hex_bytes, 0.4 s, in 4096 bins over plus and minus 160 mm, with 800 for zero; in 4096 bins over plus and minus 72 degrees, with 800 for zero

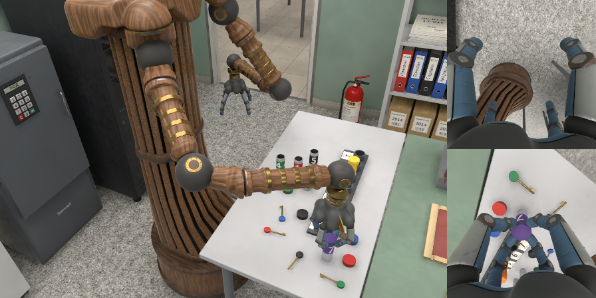R 288 1029 821, 1 100 0, -71 0 71, 36, tips 0 -27 178, 27 0 178, 0 29 177, -28 0 177. L 0 1187 1953, 0 100 0, 77 0 63, 195, tips 0 110 179, 110 0 179, 0 -110 179, -110 0 179. Base. Camera 1937, -4 61 79, 100 6 0

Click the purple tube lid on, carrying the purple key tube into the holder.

78E8356087FD804863E3F8008008008008008008008008008008008007F77F87F9800800800000800800800800800800800800800800800800800800800
